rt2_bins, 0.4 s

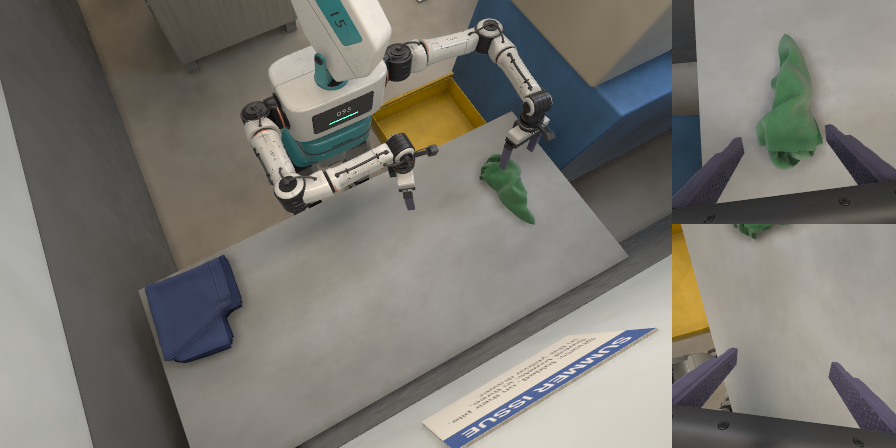R 403 106 1054, 9 23 -97, 92 -40 -1, 128. L 443 541 965, 19 9 -98, 11 -99 -7, 114. Base. Camera 770 -307 2154, -31 13 -94, 44 90 -2

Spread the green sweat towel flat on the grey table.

0 128 128 128 128 128 128 0 119 123 122 161 124 88 54 128 128 128
